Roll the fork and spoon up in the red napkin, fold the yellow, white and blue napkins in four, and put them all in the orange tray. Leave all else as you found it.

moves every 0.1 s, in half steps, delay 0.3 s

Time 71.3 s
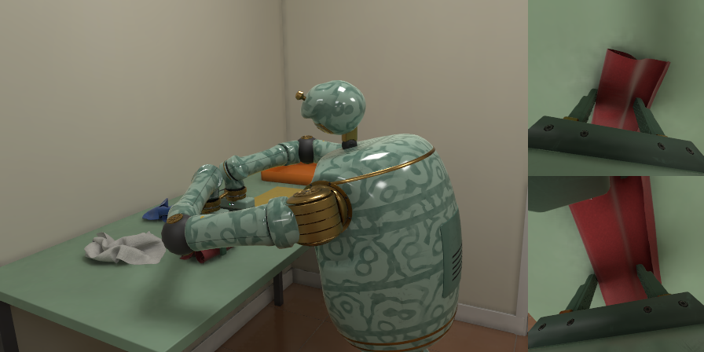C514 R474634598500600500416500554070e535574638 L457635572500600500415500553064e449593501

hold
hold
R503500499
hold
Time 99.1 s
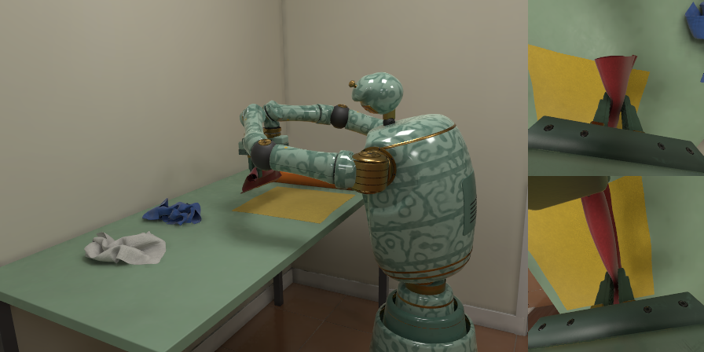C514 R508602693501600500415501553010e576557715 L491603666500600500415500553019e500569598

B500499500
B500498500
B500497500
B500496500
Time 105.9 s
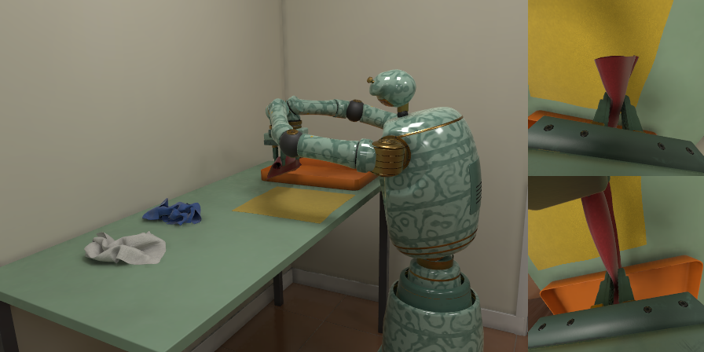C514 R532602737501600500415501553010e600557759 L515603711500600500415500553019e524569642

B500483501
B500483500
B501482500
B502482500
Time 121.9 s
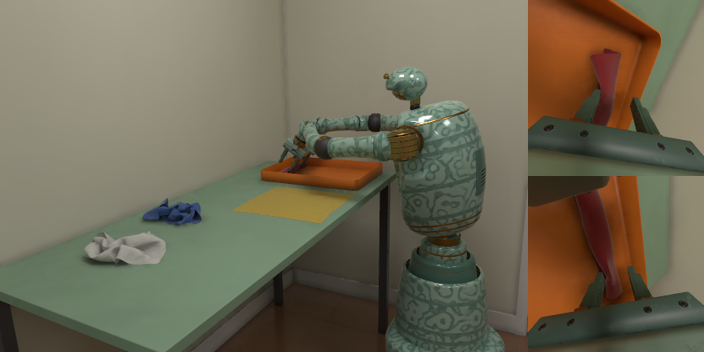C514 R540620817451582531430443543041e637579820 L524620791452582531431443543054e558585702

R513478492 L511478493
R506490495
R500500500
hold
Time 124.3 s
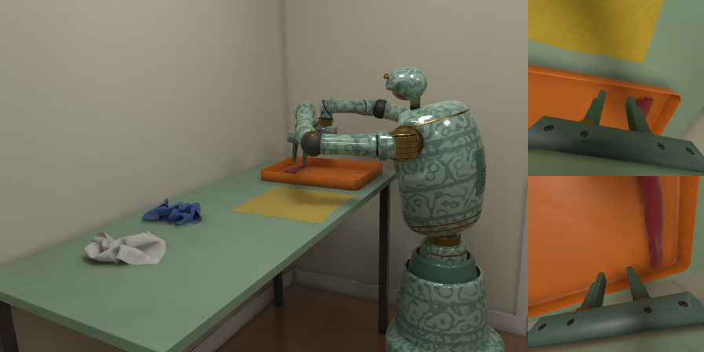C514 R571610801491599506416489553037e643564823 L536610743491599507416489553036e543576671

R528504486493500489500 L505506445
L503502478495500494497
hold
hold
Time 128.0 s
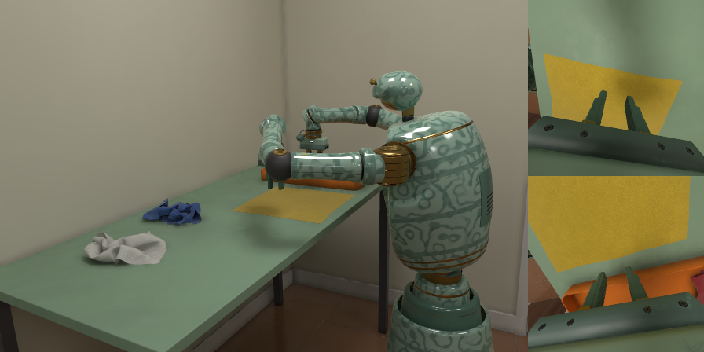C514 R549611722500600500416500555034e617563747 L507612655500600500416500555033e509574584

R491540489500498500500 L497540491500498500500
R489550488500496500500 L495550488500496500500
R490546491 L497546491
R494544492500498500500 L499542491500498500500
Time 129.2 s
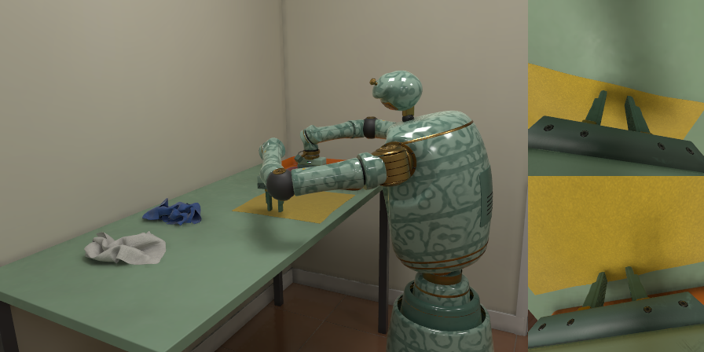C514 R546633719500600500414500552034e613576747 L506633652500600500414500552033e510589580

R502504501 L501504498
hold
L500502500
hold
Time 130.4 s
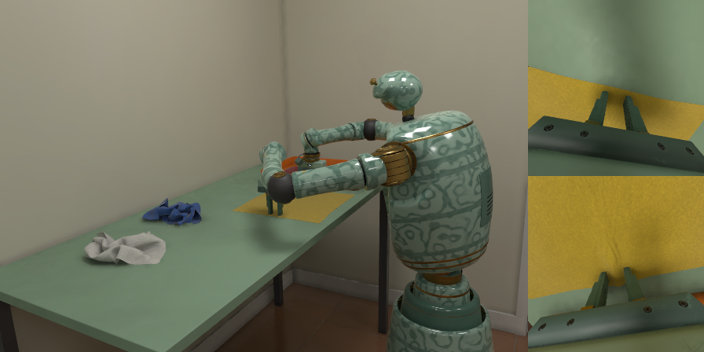C514 R546634719499600500414500551028e614577747 L506635652500600500414500552028e510590580

hold
hold
R503502499500500500496 L500502500500500500495
hold
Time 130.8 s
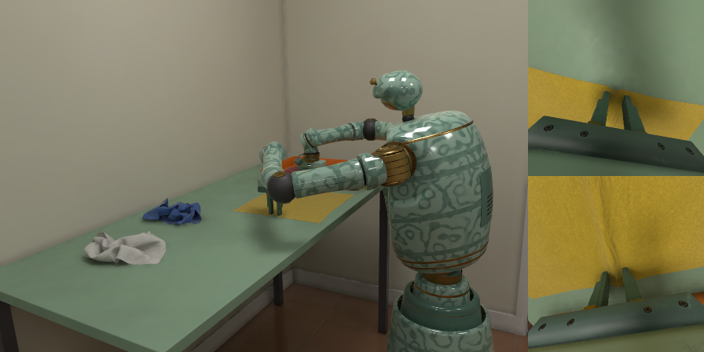C514 R546634719500600500414500551023e613577747 L506635652500600500414500552024e510590580

hold
R500502500
R500502500500500500494 L501502498500500500495
hold
hold
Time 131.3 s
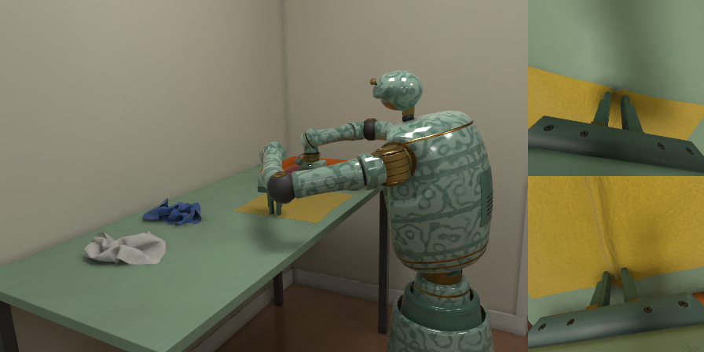C514 R546634719500600500414500551019e613577747 L506635652500600500414500552019e510590580

hold
R502502501500500500496 L501502498498500499496
hold
L500502500500500500497
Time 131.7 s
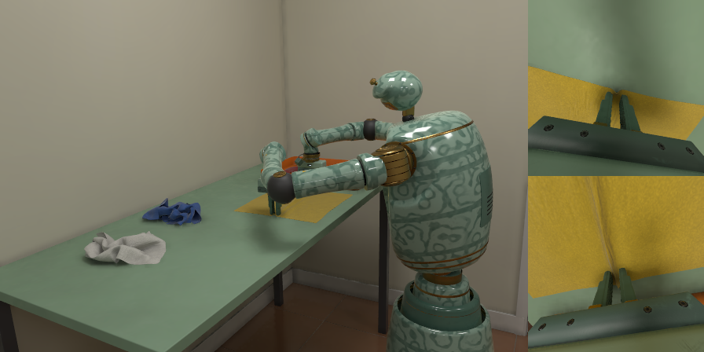C514 R546634719500600500414500551009e613577747 L506635652500600500414500552011e510590580

hold
R502502501501500498497 L501502498500500500497
hold
R502502501500500500505 L499502497500500500506
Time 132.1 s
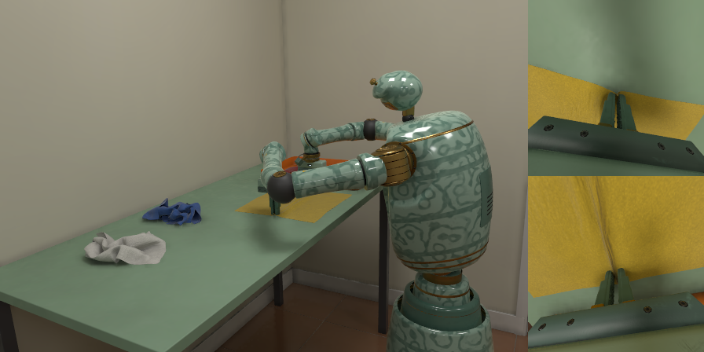C514 R546634719499600500414500551003e614577747 L506635652500600500414500552002e510590580

hold
L501502498500500500497
hold
R500500500 L500500500500500500506
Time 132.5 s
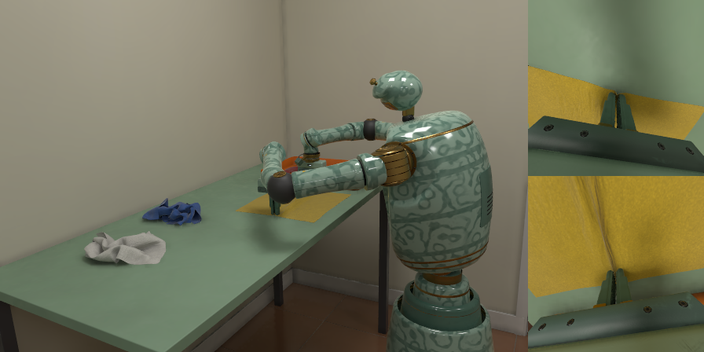C514 R546634719499600500414500551005e614577747 L506635652500600500414500552004e510590580

hold
hold
hold
hold
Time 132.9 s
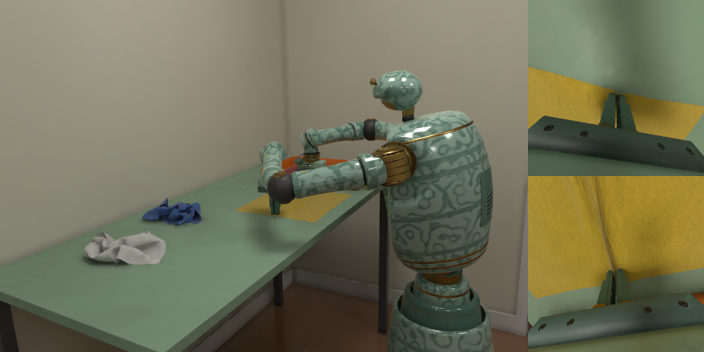C514 R546634719500600500414500551005e613577747 L506635652500600501414500552006e510590580

R500500500500500500495 L500500500500500500495
hold
R502502501 L501502498
hold
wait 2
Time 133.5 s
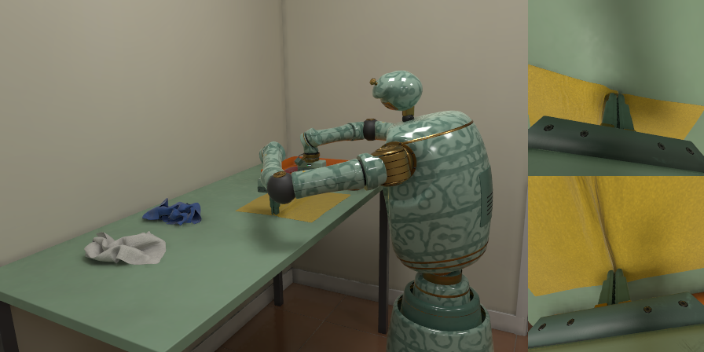C514 R546634719500600500414500551002e613577747 L506635652500600501414500552002e510590580

hold
R503492499500502500500 L501492498
R503484499 L503484499500502500500
R503476499500504500500 L503476499
R504472499 L503472497497504501500
R505470497 L506468495
R508468496 L508468496
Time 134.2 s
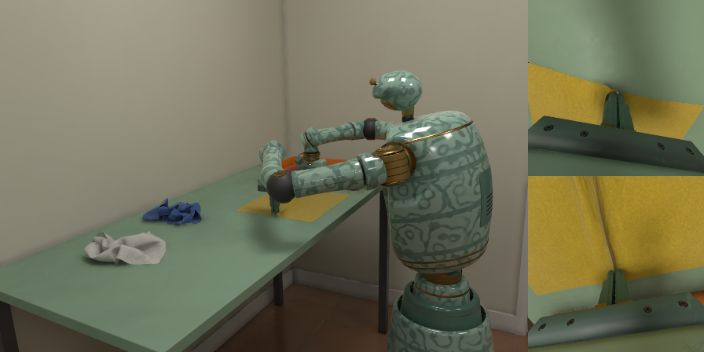C514 R546632719500600500415500552002e614575747 L506633652500600501415500553002e510589580

R510464495 L510464495
R513462493 L513462492
R514460490 L514460490
R516458488 L516458488
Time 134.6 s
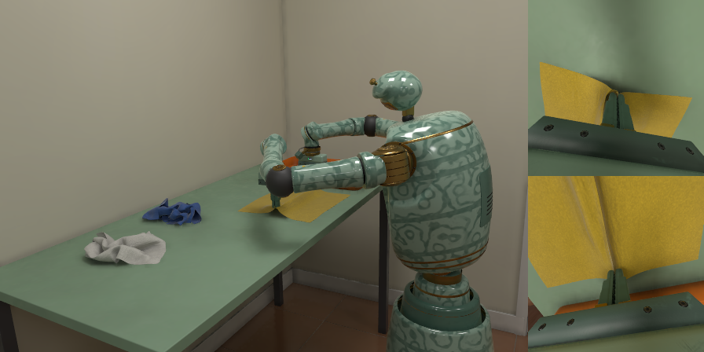C514 R547626718500600500415500553002e615571747 L507626651500600500416500554002e509583580

R518454489 L519454487
R521454488 L521454488
R513470492 L515470492
R505488497 L505488497
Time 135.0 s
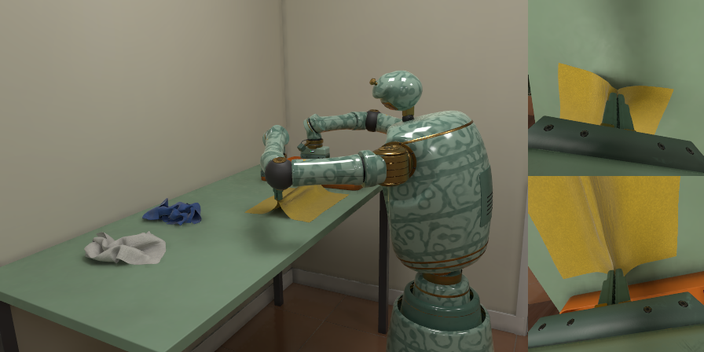C514 R551616716499600500415500553002e617565747 L510617649499600500416500554002e509577578

L500500500501500498500
L500500500
hold
hold
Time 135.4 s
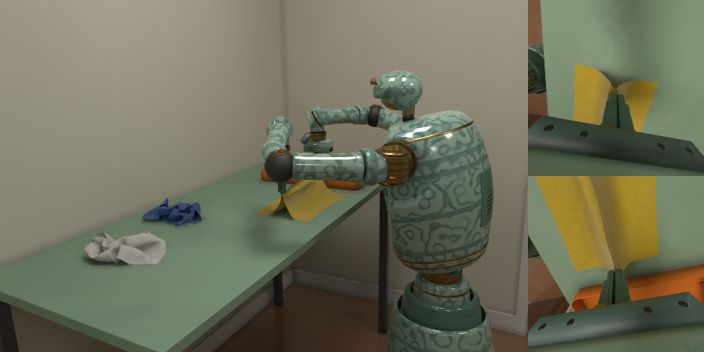C514 R552612715500600500415500553002e618563747 L512613648500600500416500554002e509574577

hold
hold
R518474489 L516474490
R532448479 L531448480
R539434475 L542434473
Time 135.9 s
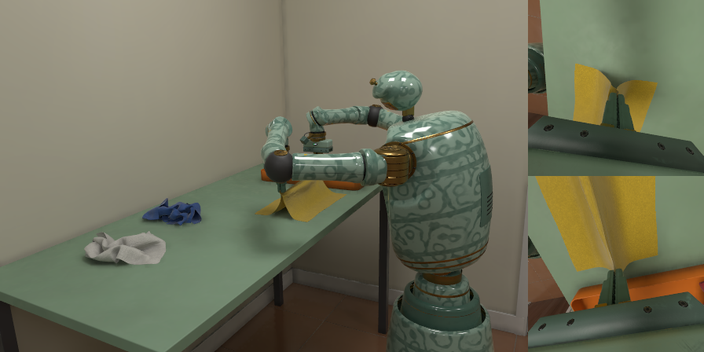C514 R552612715500600500415500553002e618563747 L512613648500600500416500554002e509574577

R539440477 L539440475
R536448478 L536448478
R536450478 L536450478e508464488
R539452475 L539452475
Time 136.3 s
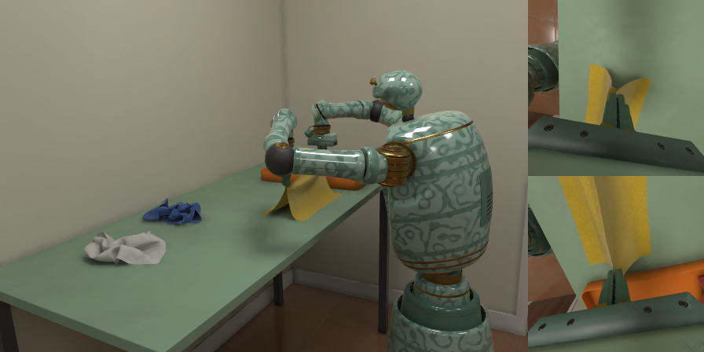C514 R559603711499600500415499553002e622554747 L518603644500600500416500554002e510564573

R542454473 L542454473
R542458473 L542458473
R539462477 L541462475
R531470480 L533470481e519454481
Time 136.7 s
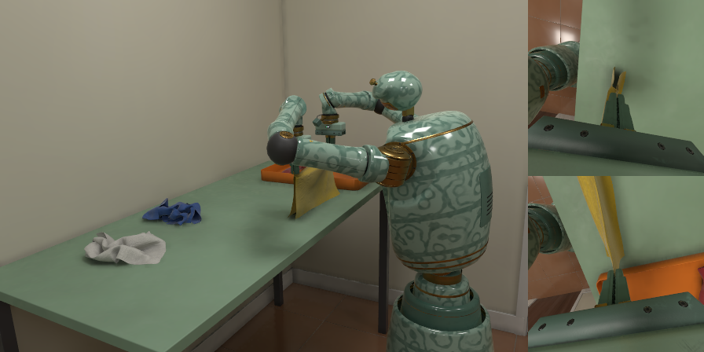C514 R568591706500600500415500553002e627547746 L527592638500600500416500554002e512556570

R521480486 L521480486e524448478
R511496493 L511496493e516468484
R501512498 L500512500
R494526505 L492526504
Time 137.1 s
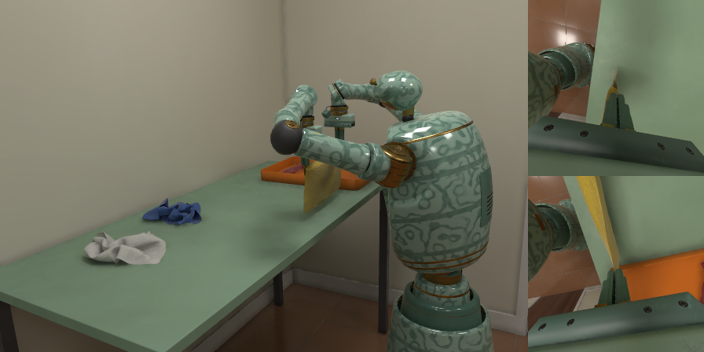C514 R574585702500600500415500553002e631542745 L533586634500600500416500554002e516547566

R489534507 L490534505
R487538508498500499500 L487536508499500497500
R482540511497500497500 L481540513497500495500
R473542519497502495500 L474542517497500495500
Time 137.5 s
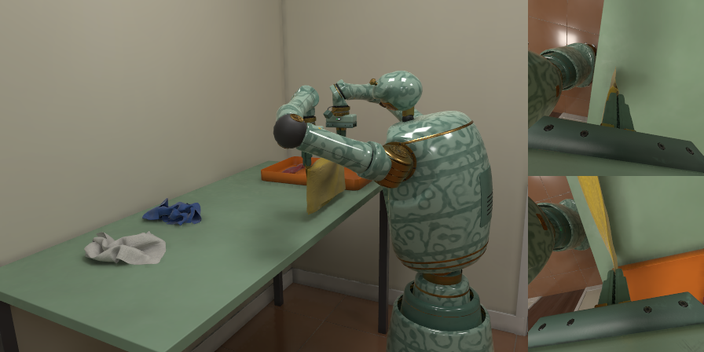C514 R574589702500600500415500553002e630545746 L533589634500600500416500554002e516549565

R468546521497500495500 L466546521497500495500
R466546523497500495500 L464544522497500497500
R464544522497500495500 L464544522497500495500
R466540523497500495500 L464542520495500494500
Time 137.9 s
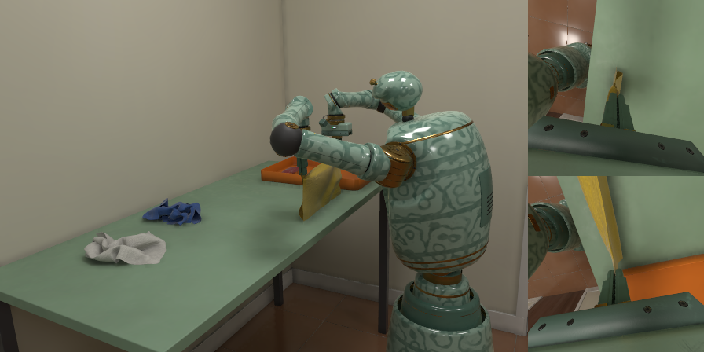C514 R568599706504600497416504553002e626551748 L527599638504600498416505554002e513555569

R466538521495500494500 L464540520495500494500
R468538521496500492500 L466536521496500492500
R468536521496500492500 L466536521496500492500
R466534523496500492500 L466534521496500492500
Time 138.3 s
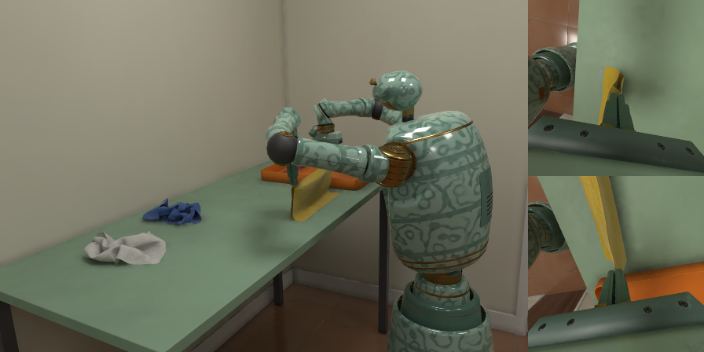C514 R560608710508600494416510553002e620558747 L520608643508599494416510553002e511562574

R466532521496500492500 L466532521495500494500
R469530520496500492500 L467530519495500494500
R471528520496500492500 L469528520496500492500
R471526520495500494500 L469526520496500492500
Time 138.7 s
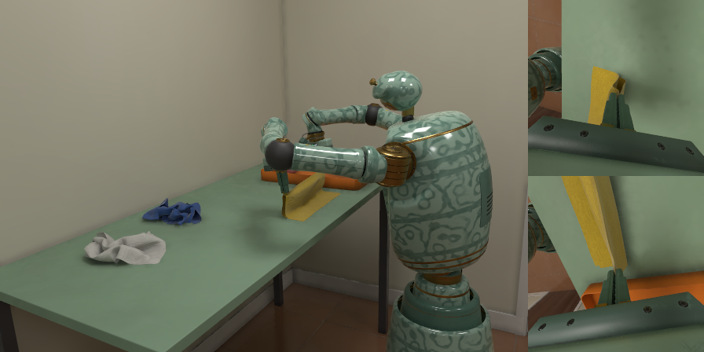C514 R554614715514599491417516553002e613563745 L513615647514599491417516553002e510567580

R471526518495500494500 L471524518495500494500
R473524519497500495500 L472522516497500497500
R474522517497500495500 L472522516497500497500
R474520517497500495500 L472522516497500495500
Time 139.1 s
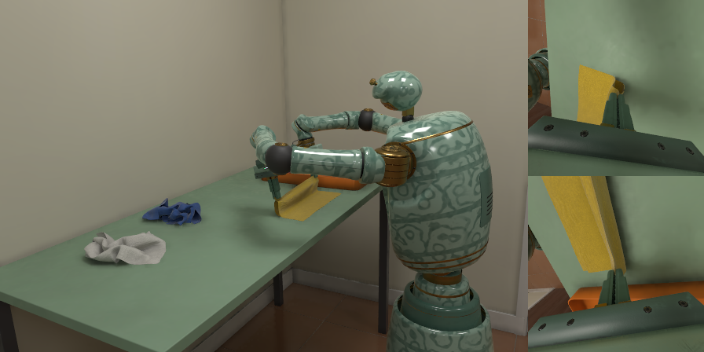C514 R547620719519597488418522552002e606568742 L506621651519597488418523552002e510571588

R474520515497500495500 L474520515497500495500
R476518516497500495500 L477518514495500494500
R479516512497500495500 L479516514495500494500
R481514513497500495500 L481514513497500497500
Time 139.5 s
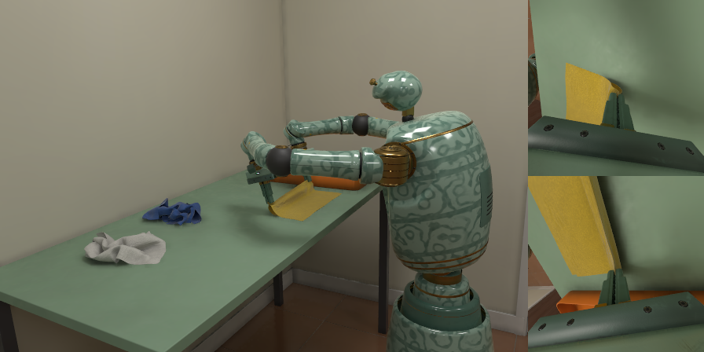C514 R541625723523596485419527551002e600572737 L500626655523596485419528552002e511574595

R484514512497500495500 L482512511499500497500
R484512510499500496500 L484510510499500497500
R489510507499500497500 L487510508499500497500
R494506505 L492506504498500499500
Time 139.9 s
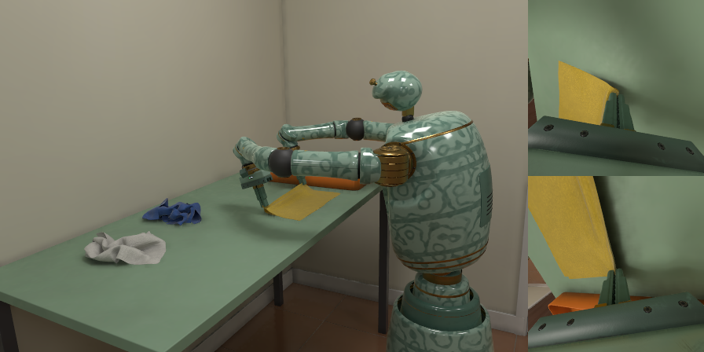C514 R536629726527595482420532551002e593575730 L496629658527595483420532551002e514577603

hold
hold
hold
R502498501501500498500
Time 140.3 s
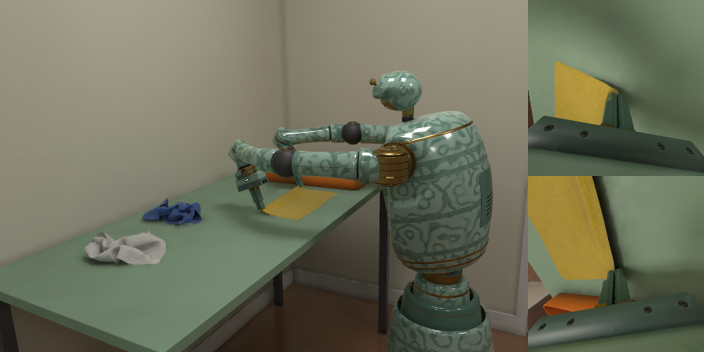C514 R534631727528594481420534550002e590577726 L493631660529594482421534550002e515578608

R500498500501500498510 L500498500500500500510
R498498499500500500506 L498498499500500500507
R497498501 L497498501500500500505
R497498501500500500506
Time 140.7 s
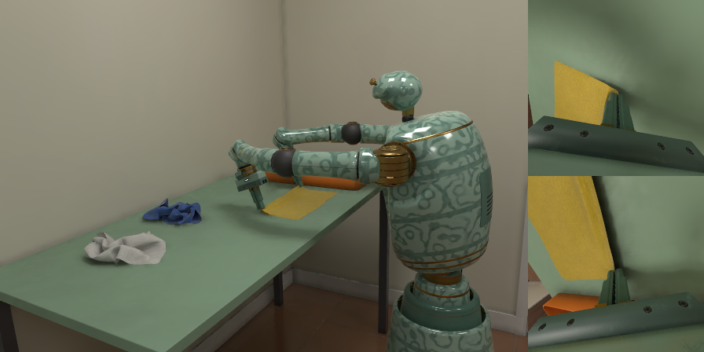C514 R534631727529594481421534550002e589577725 L493631660529594482421534550002e515578607

R497496501500500500512 L499498504500500500506
R497496501 L497496501
R497494503503500503503 L497494501501500503503
R495492503506500508500 L495492503506500508500
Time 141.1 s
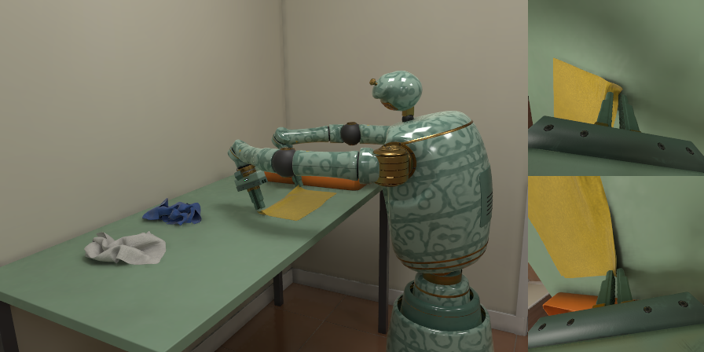C514 R533631728529594481421534550018e588577724 L493631660529594482421534550018e516578609

R495484503508500513500 L495486503507500513500
R495478503508500513500 L495478503508500513500
R497474503508500513505 L495472503508500513505
R495470503508500513500 L495468503508500513500
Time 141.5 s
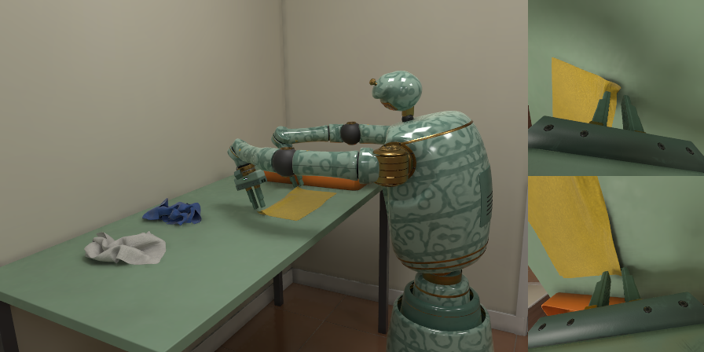C514 R532629728524596485419528551021e591575727 L491630661524596484419529551021e515577606

R497474503505500510500 L497474503507500511500
R499486502502500507500
R500496500
R501500498500500500500 L502500501500500500500
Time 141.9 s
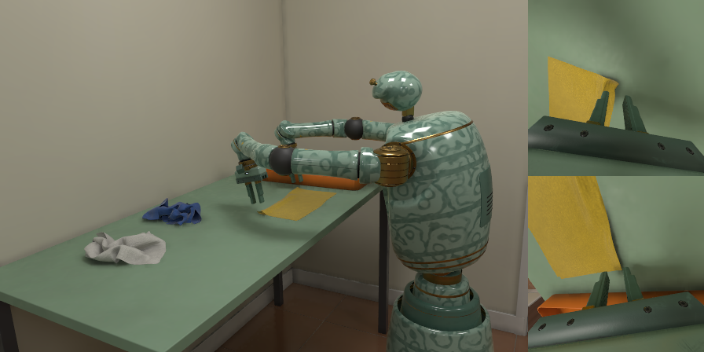C514 R531624729516598490417519552026e595571732 L490624662516598490417519552026e513574601

L503498499
hold
hold
R512488489503516503503 L506490508503516503500
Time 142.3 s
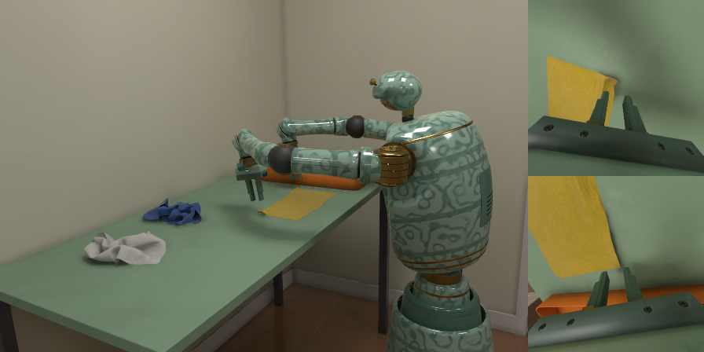C514 R531623729514599491417517553026e595571732 L490624662515598491417517553026e513574601

R524480478507532504500 L511480518507532504503
R532474472508538507500 L514474523508538507500
R531476468508538507500 L514476523508538507500
R527478469506538506500 L514480521506538506500
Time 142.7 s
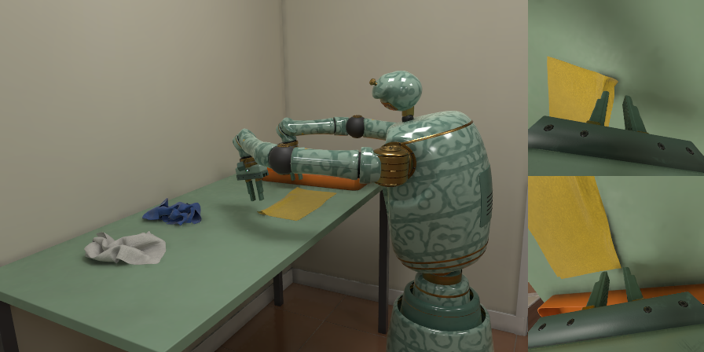C514 R533622727512599492423515562029e599569735 L491622663512599492423515562029e513573601

R525480466506538506504 L514482521506538506503
R523482465506538506500 L516484524508538507500
R522484465508538507500 L517486524508538507500
R519488466506538506500 L517490524509538505500
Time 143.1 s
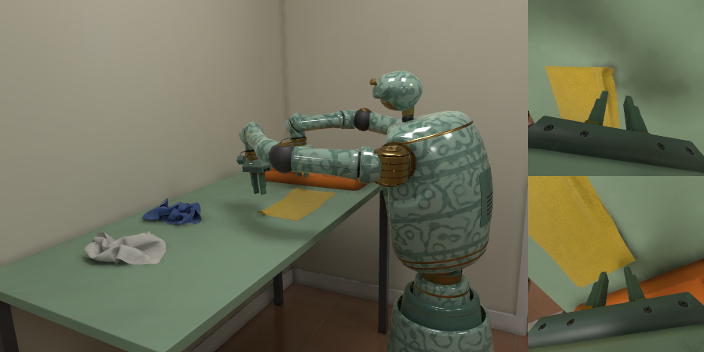C514 R538618721506600494439508579033e606563740 L494618668506600494440509579032e514573603

R517492466507538504500 L517494526507538504500
R515496465504536501500 L517498524505536504500
R516498461502534501500 L518498522501534503503
R513498458499534502500 L520498523500532500500
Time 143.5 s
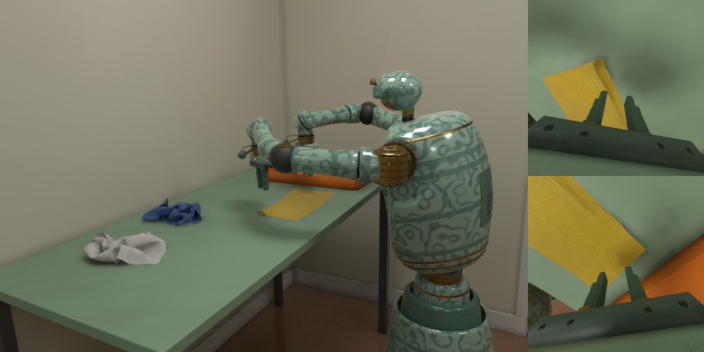C514 R542615714500600499463501593033e610557741 L497616673501600499464501593032e514574605

R512500456500534500500e493472483 L521500526500534500500
R510500455500534500500 L521500526500534500500
R507500452500534500503 L524500524500534500500
R505500451500534500500 L524502524500534500500
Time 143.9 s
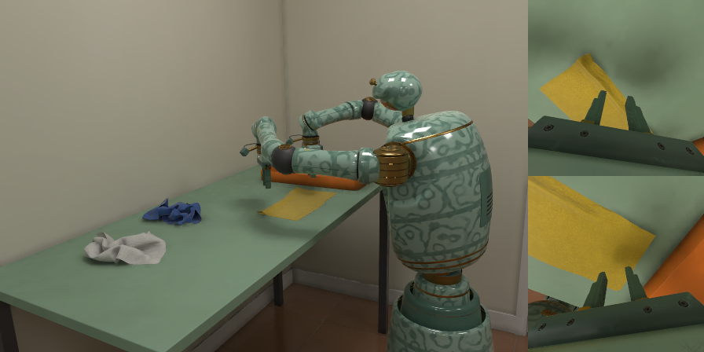C514 R545615705500600500492500600033e609552739 L501615679500600500491500600035e516576609

R502502446500534500500 L524502524502534501500
R500502446499532502500 L524504524502532501500
R499504443499532502500 L526506525500534500500
R497506442499534502500 L527506527500534500500
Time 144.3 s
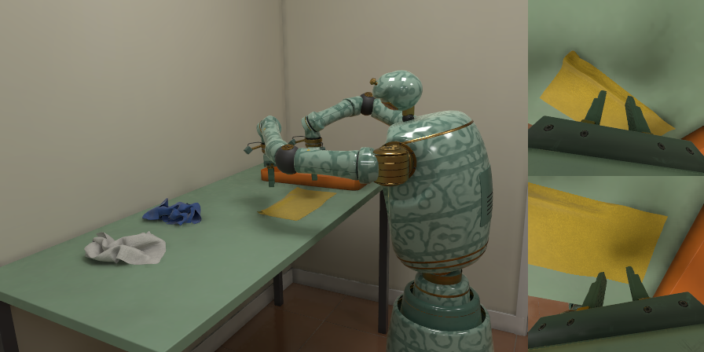C514 R546616694500600500517500599036e605547733 L506616684500600500517500599035e519577614

R495508442500534500500 L527508527500534500500
R493508441500534500500 L527510527500534500500
R493508443499530502500 L524510524500530500500
R495506463499520502500 L518506516502520501500
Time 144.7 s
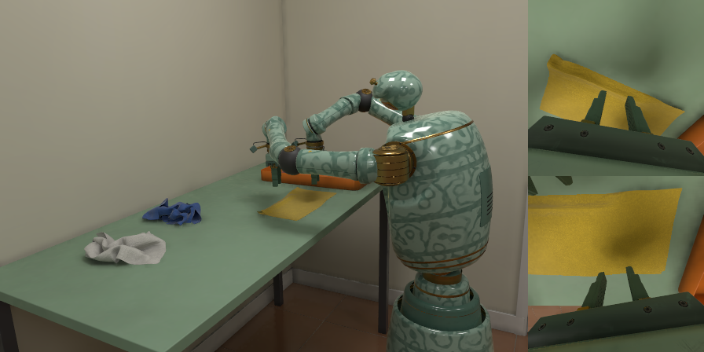C514 R546617684500600500537500593036e600543726 L511617689500600500537500593035e522579620

hold
hold
hold
R500514494 L501514496500498500503
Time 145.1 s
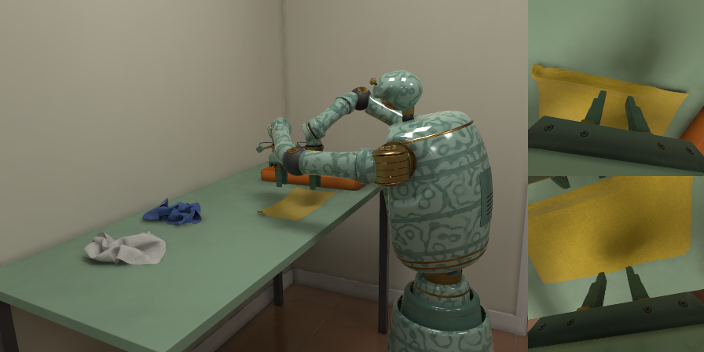C514 R544619674500600500554500584036e596541720 L515619693500600500554500584035e524581623

R497528489500498500503 L502528492500498500504
R495536488 L503536490500496500500
R495534490500498500500 L502534492
R499532491 L502534494500496500500
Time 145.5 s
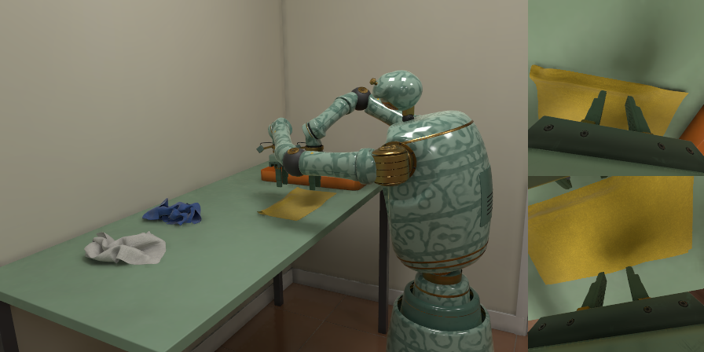C514 R544621674499600500553500585036e595543720 L515621693500600500553500585039e524583622

R500532494500498500500 L501532496
R501534496 L501532498
R502530501 L500528500
R502522501 L502522501
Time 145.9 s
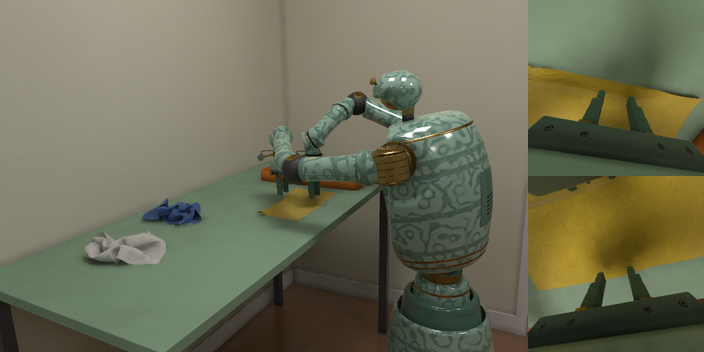C514 R543628672500600500552500585039e592547718 L515629692500600500551500586039e523588620

R501512498 L502512501
R501506498 L503506499
hold
L501502498
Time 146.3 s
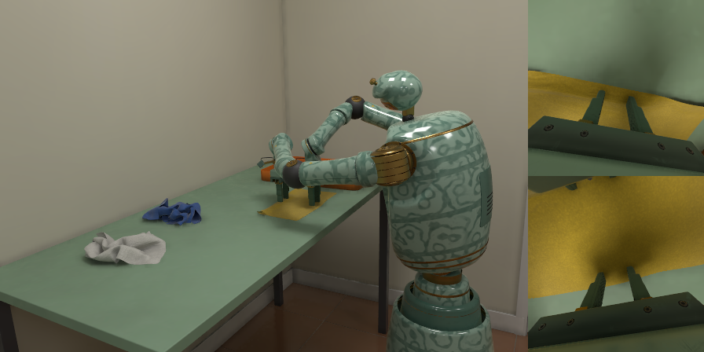C514 R543634672500600500552500585039e591550719 L515634692500600500551500586039e524591620

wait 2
R500504500
hold
R502504501
hold
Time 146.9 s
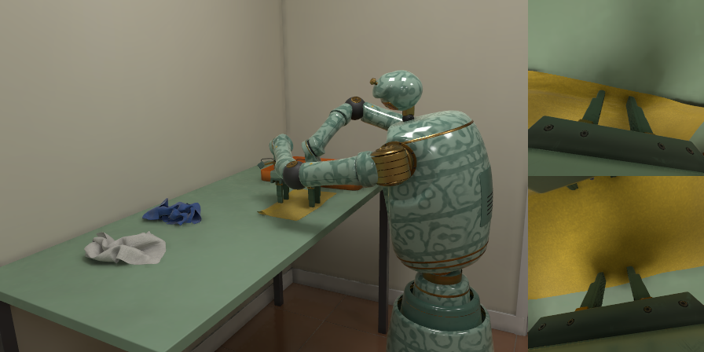C514 R543634672500600500552500585039e591551719 L515635692500600500551500586039e524592620

hold
R500504500500500500495 L500502500498500499495
hold
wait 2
R502504501501500498495 L501502498500500500495
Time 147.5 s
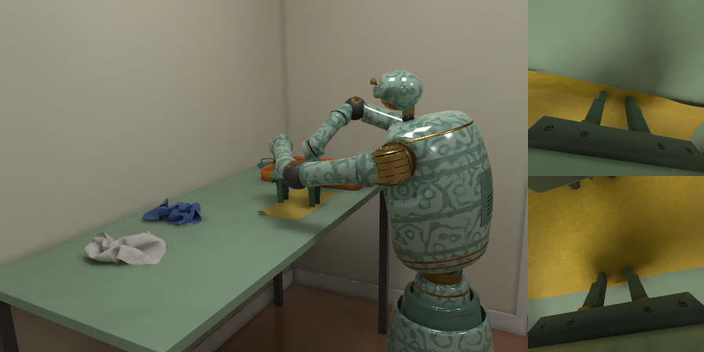C514 R543634672499600499552501585034e591551719 L515635692500600500551500586034e524591621

hold
R502504501502500501500
hold
R500504500500500500495 L500502500500500500495
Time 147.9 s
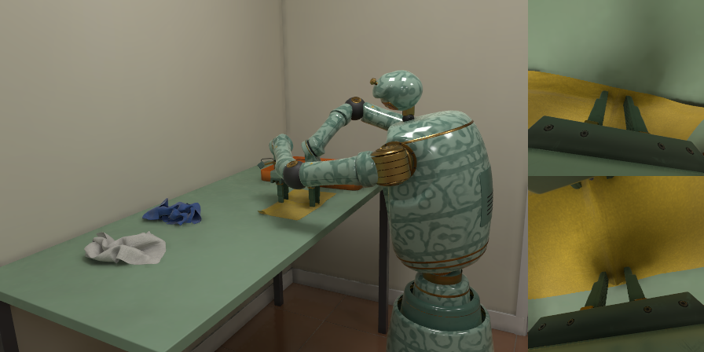C514 R543634672500600499552501585029e591551719 L515635692500600500551500586029e524592620

hold
hold
hold
R502504501502500501495 L501504498500500500495
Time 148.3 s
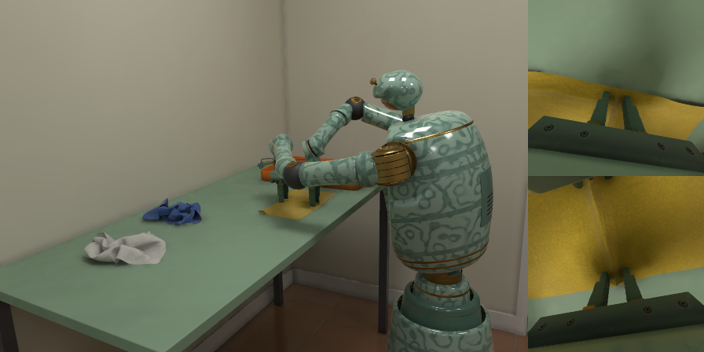C514 R543634672500600499552501585025e591551719 L515635692500600500551500586025e524592620

hold
hold
hold
R500504500501500498494 L500504500498500499494
hold
